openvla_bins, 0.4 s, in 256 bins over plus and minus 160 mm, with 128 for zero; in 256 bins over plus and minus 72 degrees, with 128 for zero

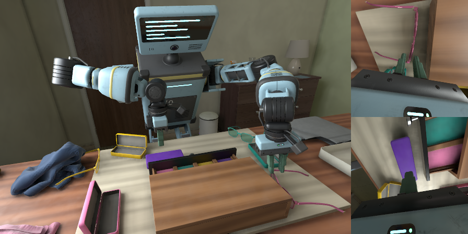R -56 99 687, 4 92 40, 21 38 -90, 0. L 325 166 572, 20 90 39, -98 14 16, 20. Base. Camera 1277, -5 -92 -39

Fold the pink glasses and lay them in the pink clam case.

128 128 128 128 128 128 0 129 147 136 128 128 128 46 128 128 128
